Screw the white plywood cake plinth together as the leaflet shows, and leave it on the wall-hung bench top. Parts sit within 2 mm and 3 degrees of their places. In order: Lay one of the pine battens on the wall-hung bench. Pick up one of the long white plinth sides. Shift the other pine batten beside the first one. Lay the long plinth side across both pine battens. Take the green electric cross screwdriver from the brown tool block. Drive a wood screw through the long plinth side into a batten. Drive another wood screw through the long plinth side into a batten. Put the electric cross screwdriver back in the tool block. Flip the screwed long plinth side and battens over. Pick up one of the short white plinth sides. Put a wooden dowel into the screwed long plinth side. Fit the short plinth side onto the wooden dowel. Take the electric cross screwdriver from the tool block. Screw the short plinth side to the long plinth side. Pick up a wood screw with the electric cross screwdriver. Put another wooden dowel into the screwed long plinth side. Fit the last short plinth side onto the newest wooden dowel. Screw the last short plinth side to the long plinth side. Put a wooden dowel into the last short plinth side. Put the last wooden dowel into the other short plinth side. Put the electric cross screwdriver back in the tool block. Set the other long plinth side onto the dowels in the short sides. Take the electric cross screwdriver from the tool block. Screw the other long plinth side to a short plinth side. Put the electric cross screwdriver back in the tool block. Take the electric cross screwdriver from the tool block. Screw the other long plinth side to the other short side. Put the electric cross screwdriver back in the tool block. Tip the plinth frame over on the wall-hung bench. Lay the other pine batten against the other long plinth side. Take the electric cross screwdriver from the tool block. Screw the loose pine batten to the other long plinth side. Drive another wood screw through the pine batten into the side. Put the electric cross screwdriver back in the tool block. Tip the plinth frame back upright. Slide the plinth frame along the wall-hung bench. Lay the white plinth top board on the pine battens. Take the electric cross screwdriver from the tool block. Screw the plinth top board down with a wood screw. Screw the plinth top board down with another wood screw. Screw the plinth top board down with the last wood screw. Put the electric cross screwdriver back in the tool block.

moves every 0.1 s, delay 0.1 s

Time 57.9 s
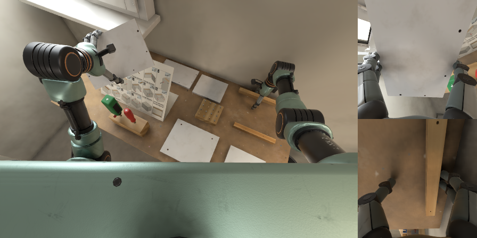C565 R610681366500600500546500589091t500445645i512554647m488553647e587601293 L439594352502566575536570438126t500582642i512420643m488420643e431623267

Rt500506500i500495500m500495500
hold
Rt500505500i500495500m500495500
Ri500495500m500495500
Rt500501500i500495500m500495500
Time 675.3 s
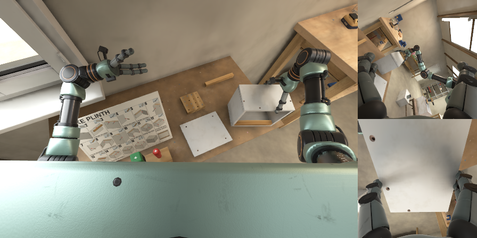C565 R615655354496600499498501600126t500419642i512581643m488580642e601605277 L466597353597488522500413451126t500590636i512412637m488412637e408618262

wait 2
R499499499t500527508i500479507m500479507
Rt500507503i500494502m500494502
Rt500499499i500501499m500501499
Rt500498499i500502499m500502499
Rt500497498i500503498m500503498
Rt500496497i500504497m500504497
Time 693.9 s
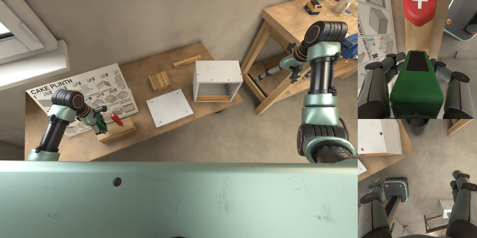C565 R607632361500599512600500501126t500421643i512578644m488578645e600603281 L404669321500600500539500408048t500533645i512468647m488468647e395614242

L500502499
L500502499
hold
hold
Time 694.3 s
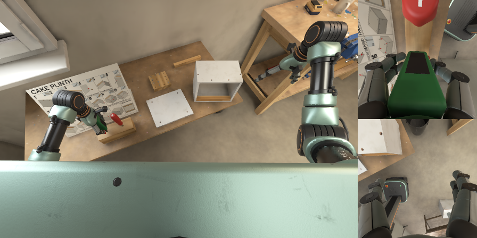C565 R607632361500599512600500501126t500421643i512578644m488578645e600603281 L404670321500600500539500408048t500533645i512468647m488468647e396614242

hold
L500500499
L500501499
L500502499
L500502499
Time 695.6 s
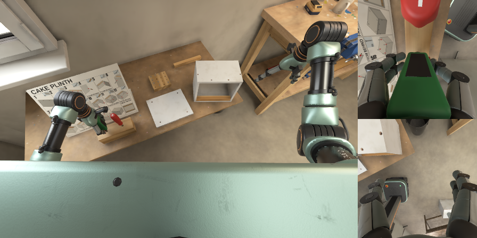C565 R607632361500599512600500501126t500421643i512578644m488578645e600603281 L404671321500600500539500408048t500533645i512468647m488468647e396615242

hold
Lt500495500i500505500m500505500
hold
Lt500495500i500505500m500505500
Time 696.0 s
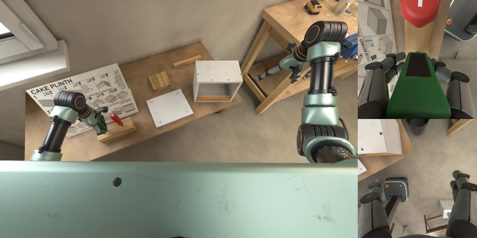C565 R607632361500599512600500501126t500421643i512578644m488578645e600603281 L404671321500600500539500408047t500533645i512469647m488469647e396615242

Lt500495500i500505500m500505500
Lt500498500i500502500m500502500
Lt500480493i500515495m500516495
Lt500465483i500528489m500528489
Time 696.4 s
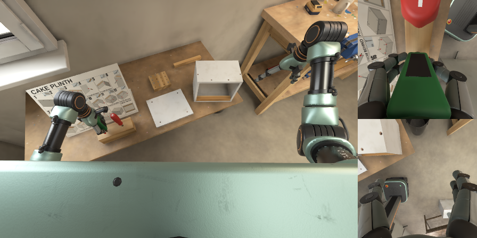C565 R607632361500599512600500501126t500421643i512578644m488578645e600603281 L404671321500600500539500408039t500529646i512472647m488473647e396615242

Lt500457475i500535484m500535484
Lt500458476i500534485m500534485
Lt500458476i500535485m500535485
hold
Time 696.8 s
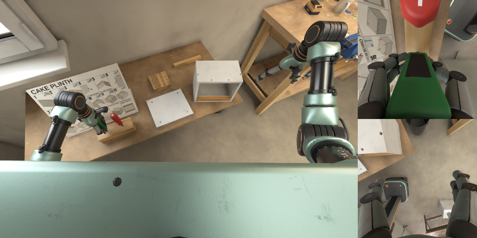C565 R607632361500599512600500501126t500421643i512578644m488578645e600603281 L404671321500600500539500408035t500526645i512474646m488474646e396615242

hold
hold
hold
hold
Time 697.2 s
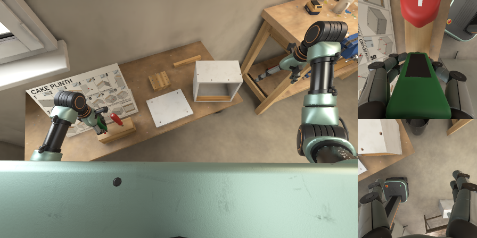C565 R607632361500599512600500501126t500421643i512578644m488578645e600603281 L404671321500600500539500408035t500526645i512474646m488474646e396615242

hold
hold
hold
hold
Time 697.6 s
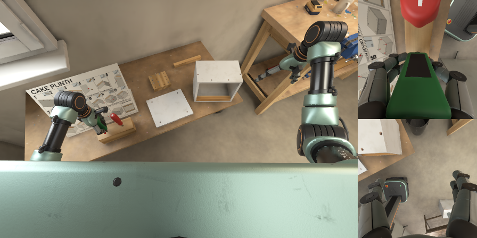C565 R607632361500599512600500501126t500421643i512578644m488578645e600603281 L404671321500600500539500408035t500526645i512474646m488474646e396615242

hold
hold
hold
L500492499
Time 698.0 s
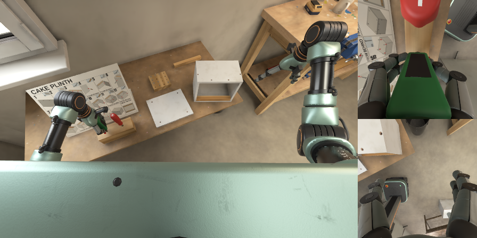C565 R607632361500599512600500501126t500421643i512578644m488578645e600603281 L404671321500600500539500408035t500526645i512474646m488474646e396615242

L499484499
L499473499
L500464499
L500455500501500500500
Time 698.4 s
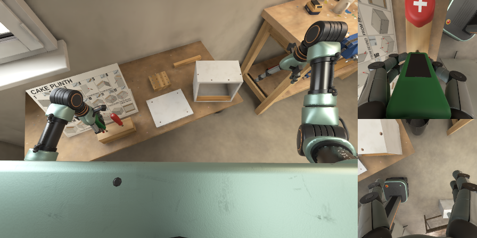C565 R607631361500599512600500501126t500421643i512578644m488578645e601603280 L404663321500600500539500408035t500526645i512474646m488474646e391611242

L499449501502500500500
L499450503503500500500
L499450506504500500500
L499449507505500500500
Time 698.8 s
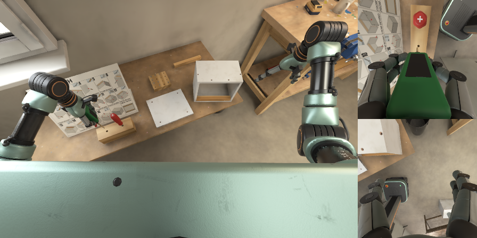C565 R607631361500599512600500501126t500421643i512578644m488578645e600603281 L404646322500600503539503408035t500526645i512474646m488474646e382603245

L499451507506500500500
L499451508507500499500
L498451508507500499500
L498454506506500500500
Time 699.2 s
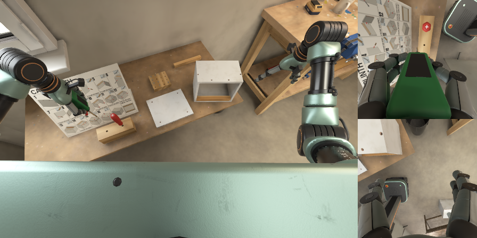C565 R607631361500599512600500501126t500421643i512578644m488578645e601603281 L403623327500599513539512409035t500526645i512474646m488474646e368580249

L499458506505500500500
L500464505505500500500
L499472504504500500500
L499479502
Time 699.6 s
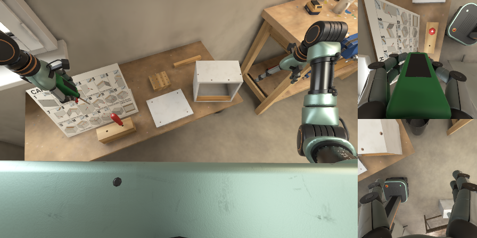C565 R607631361500599512600500501126t500421643i512578644m488578645e601603280 L403606330500598521539519410035t500526645i512474646m488474646e364568251

L500487500501500500500
L500493499501500500500
hold
hold
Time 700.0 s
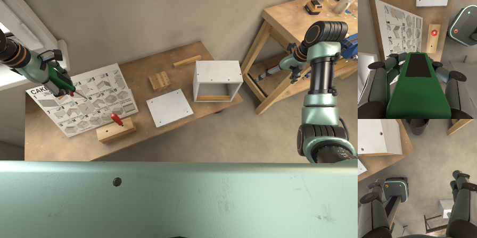C565 R607631361500599512600500501126t500421643i512578644m488578645e601603280 L403602331500597522539521410035t500526645i512474646m488474646e364568252

hold
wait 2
L500498497
L500498496
hold
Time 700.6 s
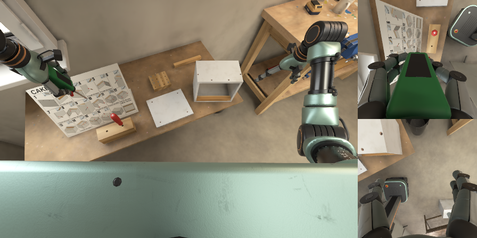C565 R607631361500599512600500501126t500421643i512578644m488578645e601603280 L403602331500597522539521410035t500526645i512474646m488474646e363567252

hold
hold
hold
B500501496
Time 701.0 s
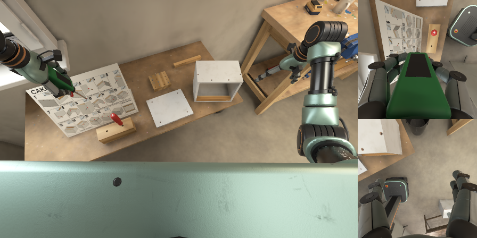C565 R607631361500599512600500501126t500421643i512578644m488578645e601603281 L403602331500597522539521410035t500526645i512474646m488474646e363566252

B500505484
B501510467
B502514451
L498499498 B503517440
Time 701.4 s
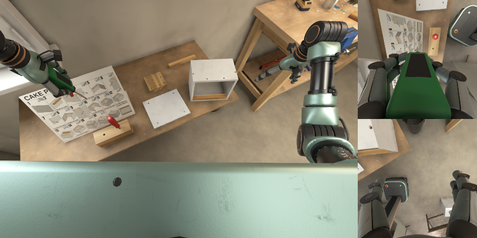C565 R607632361500599512600500501126t500421643i512578644m488578645e600603283 L403602331500597522539521410035t500526645i512474646m488474646e363566249

B503519433
B503519432
B502517439
B502515447
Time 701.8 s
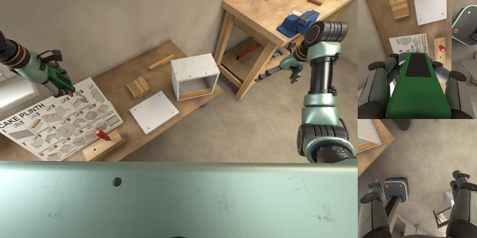C565 R608631361500599512600500501126t500421643i512578644m488578645e600603283 L403602331500598522539520410035t500526645i512474646m488474646e364566248

B501511461
B501506478
hold
hold
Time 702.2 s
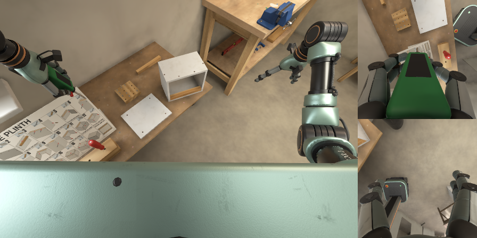C565 R608631361500599512600500501126t500421643i512578644m488578645e601603281 L403602330500598522539520410035t500526645i512474646m488474646e363566251

hold
hold
hold
hold
L501501500501497499500
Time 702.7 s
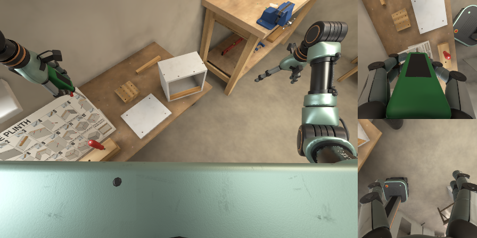C565 R607631361500599512600500501126t500421643i512578644m488578645e600603281 L403602331500597522539521410035t500526645i512474646m488474646e363566252

L502504504503494498500
L504508507505491497500
L505511510506489497500
L506515514506486496500
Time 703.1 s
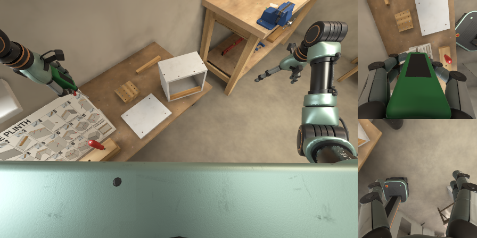C565 R607631361500599512600500501126t500421643i512578644m488578645e601603281 L404605334501596527548524416035t500526645i512474646m488474646e365572252

L507517517506484495500
L508519518505483494500
L508519519505483494500
L508520520503483495500
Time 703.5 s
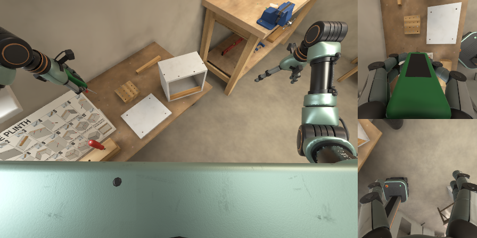C565 R608631361500599512600500501126t500421643i512578644m488578645e601603281 L406613341501594534566525429035t500526645i512474646m488474646e373589255

L509522522502482494500
L510523524500482494500
L510525526498482494500
L511527529495484494500
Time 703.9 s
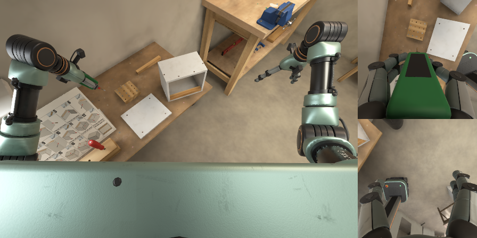C565 R607631361500599512600500501126t500421643i512578644m488578645e601603281 L410623351500593537584519450035t500526645i512474646m488474646e391607263

L512529532493485494500
L513532536490486494500
L513533537488489496500
L512530534488494498500
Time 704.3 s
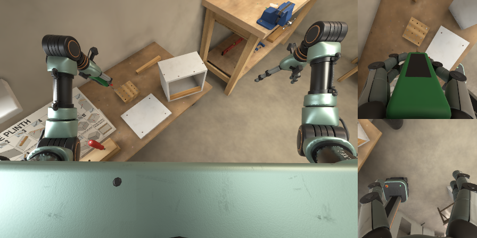C565 R607631361500599512600500501126t500421643i512578644m488578645e600603280 L415636365502596526595506469035t500526645i512474646m488474646e412613277

L511527530489497499500
L509521525490499501500
L507517521492501502500
L505512515494502501500
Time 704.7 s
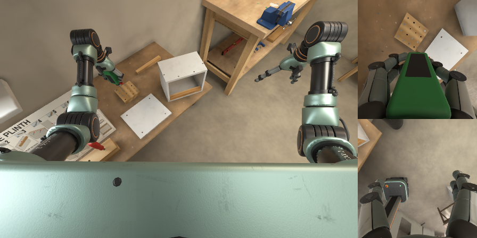C565 R607632361500599512600500501126t500421643i512578644m488578645e600603280 L420650379503600507597499474035t500526645i512474646m488474646e426602297

L503508510496502501500
L500502504
hold
hold
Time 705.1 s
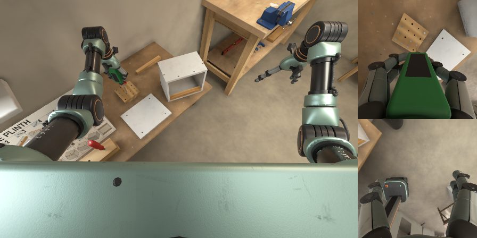C565 R607632361500599512600500501126t500421643i512578644m488578645e600603280 L421654383501600501596499472035t500526645i512474646m488474646e428597302

hold
L500498499
hold
hold
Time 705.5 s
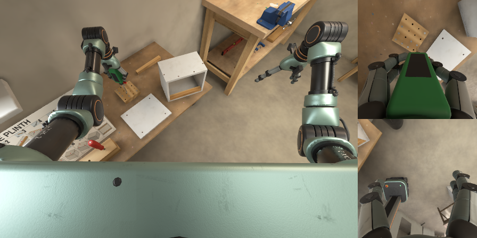C565 R607631361500599512600500501126t500421643i512578644m488578645e601603280 L421654383501600502596499472035t500526645i512474646m488474646e428597302

hold
hold
hold
L499501498
L499505499
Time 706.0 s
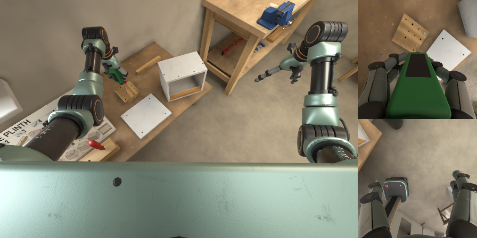C565 R607632361500599512600500501126t500421643i512578644m488578645e600603280 L421654383501600502596499472035t500526645i512474646m488474646e428597302

L500509499
L500512500499500501500
L500511500
L500509499
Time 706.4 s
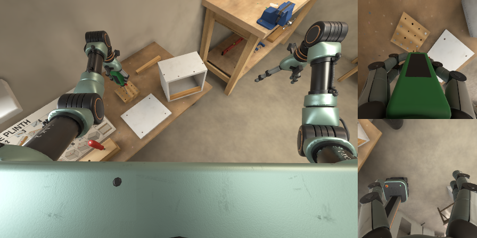C565 R607632361500599512600500501126t500421643i512578644m488578645e601603280 L421659383501600501596500472035t500526645i512474646m488474646e429596303

L500506498
L499503498
hold
hold
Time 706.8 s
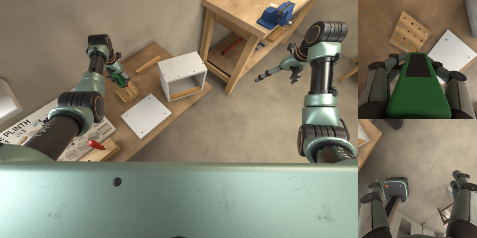C565 R607632361500599512600500501126t500421643i512578644m488578645e600603280 L421663383500600501596500472035t500526645i512474646m488474646e429595304

hold
L500498498
hold
L500499498
L500499498
L500499498
L500500498500499500500
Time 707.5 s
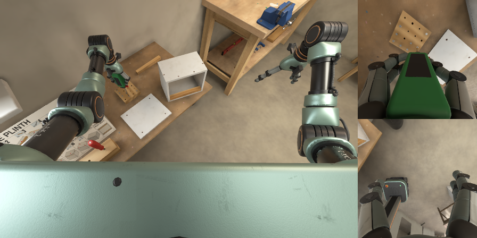C565 R607632361500599512600500501126t500421643i512578644m488578645e600603280 L421663383500600501596500472035t500526645i512474646m488474646e429595304

L500500498500492500500
L500500498500485500500
L499500498500482500500
L499499499500480500500
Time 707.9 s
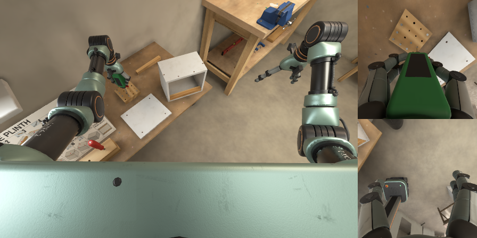C565 R607632361500599512600500501126t500421643i512578644m488578645e600603280 L421664384500600501598500483035t500526645i512474646m488474646e429595304

L499499498500481500500
L499499498500481500500
L499499498500480500500
L499499498500481500500
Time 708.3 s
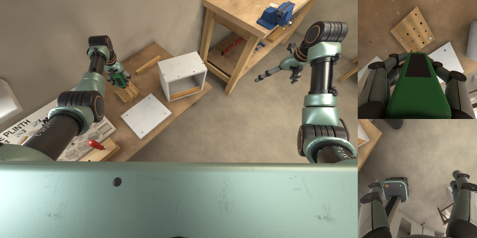C565 R607632361500599512600500501126t500421643i512578644m488578645e600603280 L421664384500600501599500515035t500526645i512474646m488474646e429595304

L499499498500481500500
L499500498500481500500
L500500498500481500500
L500500497500481500500
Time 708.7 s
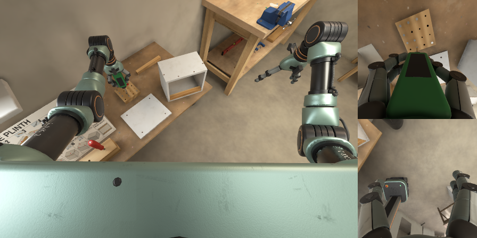C565 R607632361500599512600500501126t500421643i512578644m488578645e600603280 L421664384500600501592500540035t500526645i512474646m488474646e429595304

L500499497500481500500
L499500498500481500500
L499500498500481500500
L499500497500481500500
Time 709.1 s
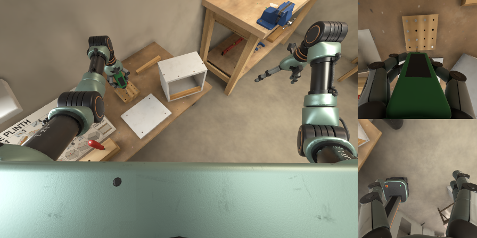C565 R607632361500599512600500501126t500421643i512578644m488578645e600603280 L421664384500600501577500564035t500526645i512474646m488474646e429595304

L499499497500481500500
L499499498500481500500
L499500498500481500500
L500499498500482500500
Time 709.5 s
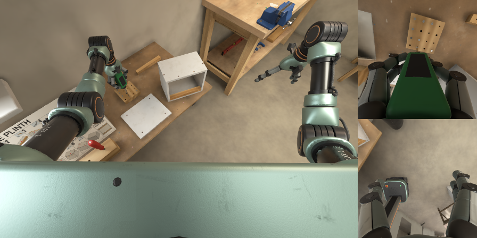C565 R607632361500599512600500501126t500421643i512578644m488578645e600603280 L420664383499600501553500585035t500526645i512474646m488474646e429595304

L500500498500489500500
hold
hold
hold
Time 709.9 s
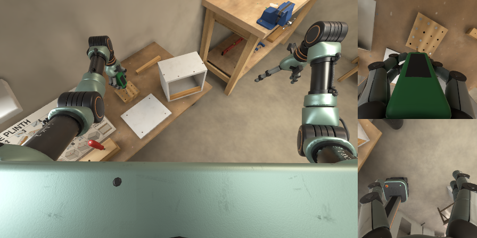C565 R607632361500599512600500501126t500421643i512578644m488578645e600603280 L420664383499600501541500591035t500526645i512474646m488474646e429595304

hold
hold
hold
hold
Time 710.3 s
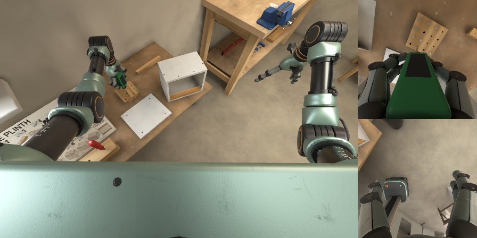C565 R607632361500599512600500501126t500421643i512578644m488578645e600603280 L420664383499600500541500591035t500526645i512474646m488474646e429595304

hold
hold
hold
hold
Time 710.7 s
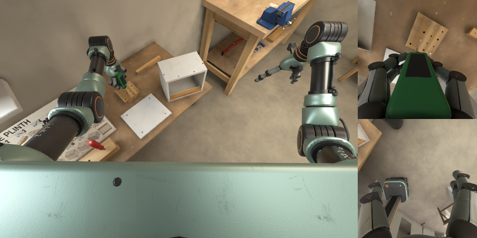C565 R607632361500599512600500501126t500421643i512578644m488578645e600603280 L420664383499600500541500591035t500526645i512474646m488474646e429595304

L499496498
L499493498
L499487499
L500482499
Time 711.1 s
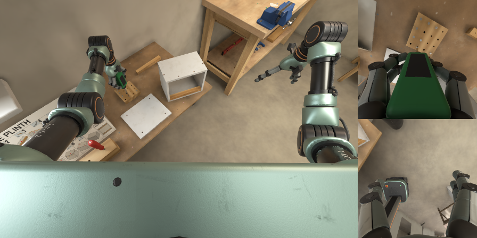C565 R607632361500599512600500501126t500421643i512578644m488578645e600603280 L420663383499600500542500591035t500526645i512474646m488474646e429596303

L500480499
L500482498
L500484499
L500487499
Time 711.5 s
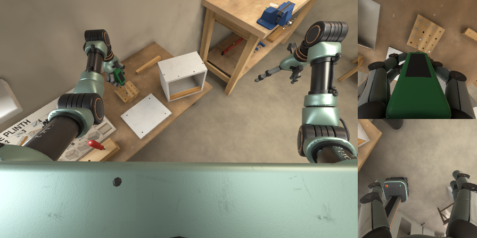C565 R607631361500599512600500501126t500421643i512578644m488578645e600603280 L420656383499600501542500591035t500526645i512474646m488474646e429596303

L500490499
L500493498
L500495498
hold
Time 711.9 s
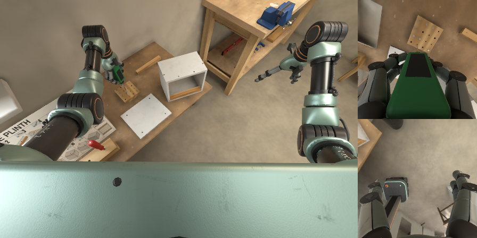C565 R607632361500599512600500501126t500421643i512578644m488578645e600603280 L420653383499600501542500591035t500526645i512474646m488474646e429596303

hold
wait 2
L500497499
hold
hold
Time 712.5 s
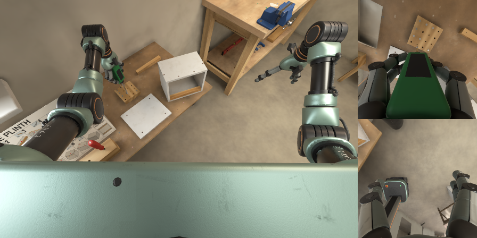C565 R607632361500599512600500501126t500421644i512577645m488578645e600603280 L420653383499600500542500591035t500526645i512474646m488474646e429596303

hold
Ri500499500
Rt500501501i500498501m500498501
Rt500502501i500497501m500497501
Rt500503502i500497502m500496502
Rt500503502i500497502
Rt500502501
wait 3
R493499501503499501500t500509500i500492500m500491500 L505494499501502499500
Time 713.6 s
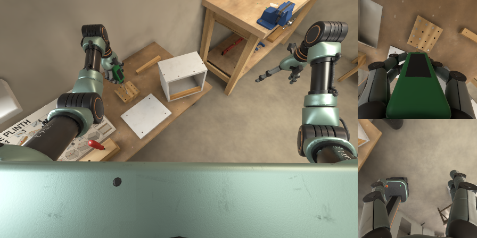C565 R607632361500599512600500501126t500425645i512574647m488574647e600603280 L420653383499600500542500591035t500526645i512474646m488474646e429596303

R486500504505497502500t500512500i500488500m500488500 L511490500501504499500
R477502508508496502500t500511500i500489500m500489500 L517486500500506499500
R471503511511495503500t500509499i500490499m500490499 L522481501500508499500
R464504514514493504500t500507500i500489500m500489500 L527478501500510499500
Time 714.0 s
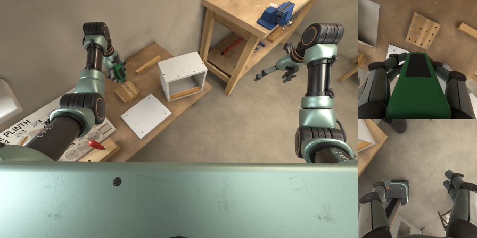C565 R600632364497598521600502506108t500437646i512562647m488562647e597607278 L426649384501600501548499588035t500526645i512474646m488474646e432596304

R460504515515492505500t500506500i500489500m500489500 L530476501500511499500
R459504516516492505500t500506500i500488500m500488500 L532475502500512499500
R460504516516492505500t500507500i500489500m500489500 L531474502500512499500
R458505517516492505500t500507500i500488500m500489500 L532474502500512499500
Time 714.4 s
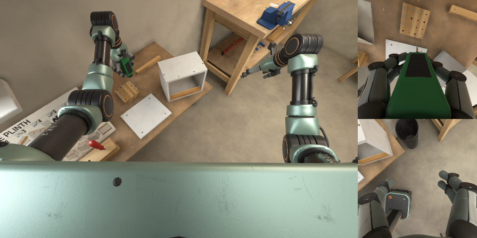C565 R586634371488592538599506516090t500444646i512550647m488550647e592612275 L437641385502600501560498580035t500526645i512474646m488474646e437594305

R459504516516492505500t500508500i500488500m500488500 L531476502500512500500
R460504516516492505500t500508500i500488500m500488500 L531476502500512500500
R459505517516492505500t500509500i500488500m500488500 L532475501500512500500
R459505517516493505500t500509500i500488500m500488500 L531475501500512500500
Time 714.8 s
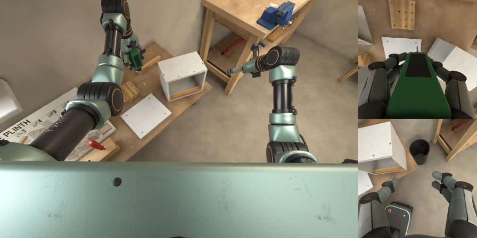C565 R568636379476580556595508530067t500453646i512537647m488537647e582618271 L451631386502600500573498568035t500526645i512474646m488474646e446590308

R459505516516492505500t500509500i500488500m500488500 L531475501500512500500
R461505515515493504500t500512500i500494500m500494500 L529476502500511500500
R464504515514493504500t500512500i500495500m500494500 L528477501501511500500
R467503513513494504500t500512500m500497500 L525479501501510500500
